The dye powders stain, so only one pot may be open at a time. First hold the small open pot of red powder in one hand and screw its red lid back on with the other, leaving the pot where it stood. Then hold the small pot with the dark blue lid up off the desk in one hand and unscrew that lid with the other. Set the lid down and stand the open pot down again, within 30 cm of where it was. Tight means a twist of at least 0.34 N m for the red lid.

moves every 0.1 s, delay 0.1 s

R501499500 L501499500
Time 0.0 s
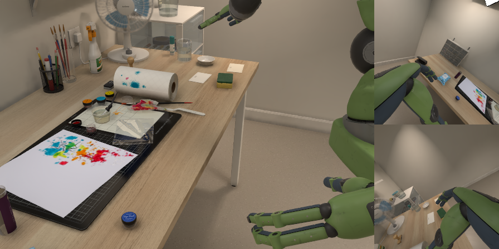C530 R525577550443556560575504567118t515472641i523610644m506610644e597475489 L538586349462558572585491552118t515527641i523390644m506390644e639479314

Ri499500500m500498500
Ri497500500m499475497
Ri495500500m498441479
Ri493500500m500431451
Rm502451448
Rm502480460
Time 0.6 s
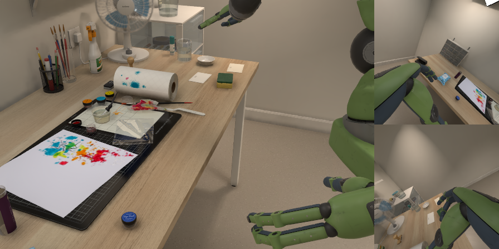C530 R525577550443556560575504567089t515472641i517610644m505543610e597475489 L538586349462558572585491552118t515527641i523390644m506390644e639479314

hold
Rm500499492
hold
Li499500500m500502500
Li497500500m499521499
Li495500500m498554481
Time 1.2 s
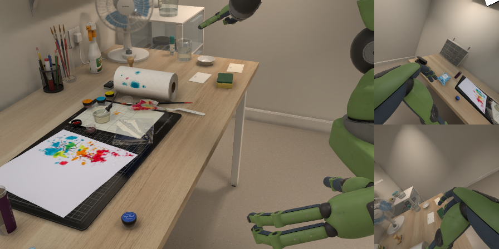C530 R525577550443556560575504567085t515472641i515610644m506533581e597475489 L538586349462558572585491552118t515528641i523390644m506390644e639479314

Li493500500m500568457
Lm502552442
hold
hold
Lm500501493
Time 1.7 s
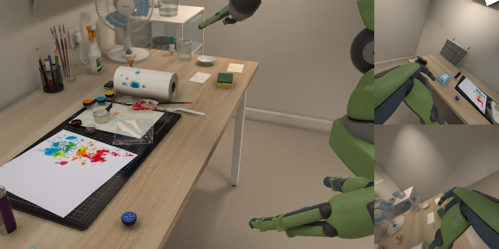C530 R525577550443556560575504567085t515472641i515610644m506533581e597475489 L538586349462558572585491552085t515528641i515390644m507465588e639479314

Rt500501500i500499500 Lt500499501i500501500
R497501499500498500500t500506502i500494500 L499500502501500499500t500494502i500506500
R490505498500496499500t500511502i500488500 L497501506502499497500t500488502i500512500
R476511496499492497500t500511504i500488500 L490503513504497493500t500488504i500512500
R460518494499487494500t500512501i500488500 L482505521507495488500t500486501i500512500
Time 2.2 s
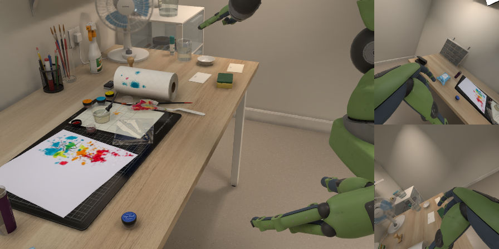C530 R524578550443556559573504568076t515478643i515604644m506533581e596475489 L537586349463557573585489552077t515523642i515396644m507466581e638479314

R448523493498483493500t500510500i500488500 L476507528509494484500t500485501i500512500
R441526492498480492500t500506498i500488500 L473508531511493482500t500486500i500512500
R439526491498480492500t500505499i500488500 L473508533511493481500t500491499i500512500
R438527491499479492500t500506501i500488500 L472509533512493481500t500499498i500512500
R438527491499479492500i500489500 L472509533511493481500i500511500
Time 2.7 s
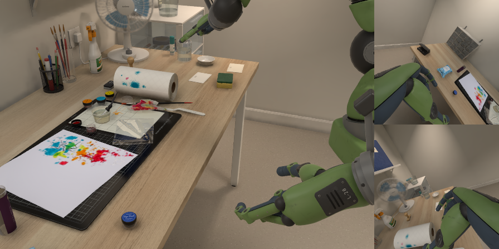C530 R503588547437564544556499583054t515490645i515585644m506533581e583481496 L528589360469555577575465556047t515503647i515415644m507466581e629482316

R438527491499479492500t500508499i500495500 L472509532511493481500t500497498i500505500
R438526491498479492500t500506500i500496500 L472508532511492481500t500496500i500504500
R438526491498479492500t500509501 L472508533512492481500t500491501
R437526491498479492500t500503501i500496500m500500499e467528515 L472508534512492481500t500498500i500504499e460532490
R437526491498479492500t499504501i500494499m500500496 L473509533512493481500t500487502i501515496m500500497
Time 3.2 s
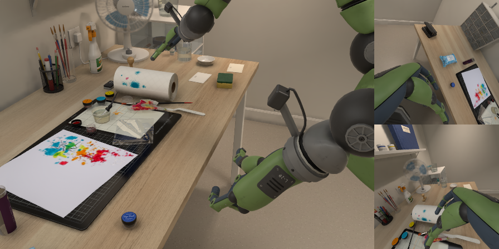C530 R476600542435573523529495596038t516500645i515574644m506534581e567491502 L516593375475550583555437555038t515500645i515426644m506466581e614492310

R437526491498480492500t499504500i499500500m500499500 L473509532511493482500t500497500i499500500m500501501
R437526491498480492500t499504500i500502500m500500501 L474509531511493482500t500496500i500496501m500501501
R436526491498479492500t500504500 L474508532511493482500t499499499
R436526491499479492500t500501501i501499500m500499500 L473509533512493481500t499498500
R438527491499480493500t499502500i500497499m500499497 L473509534512493481500
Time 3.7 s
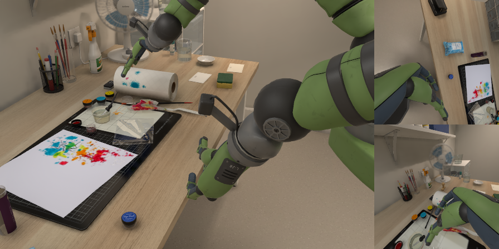C530 R449612537442581502500497600033t516506646i515573644m506534580e553504506 L504597389479542588530417547032t516493646i515427643m506466580e597505309

R440528491499481493500t499502500i500499500m500499500e464547505 L473510533512493481500
R446532491499485495500t499504500i500498499m501500498 L473509533512493482500
R455536492499490497500t500502500i500503501m500499502 L473509534512493481500
R464541492499495499500 L473509534512493481500e466544523
R470543492 L473510533511493481500e468545525
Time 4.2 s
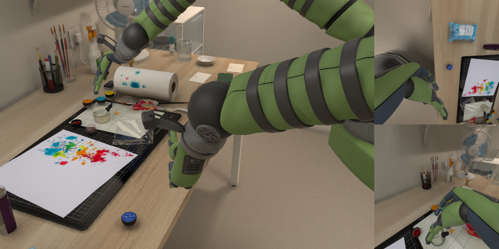C530 R425626532451586488475500597030t516508646i515571643m506535579e538523508 L492601403480532592501406533031t516493646i515427644m506465580e582520316

R477538493500499500500 L474509532511493482500
R483529494 L475509531511493482500
R491518497 L479507527510494485500
L485506521507495488500
L492503512504497493500
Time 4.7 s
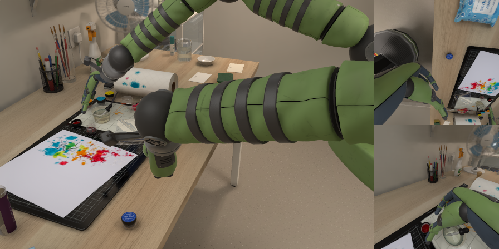C530 R415641530452587486472500596031t516508646i515574644m506534580e529539506 L481604417478523595472405517031t516493646i515427644m506465580e569538328

L497501505
hold
hold
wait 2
R501498499
R502497499 L502498500
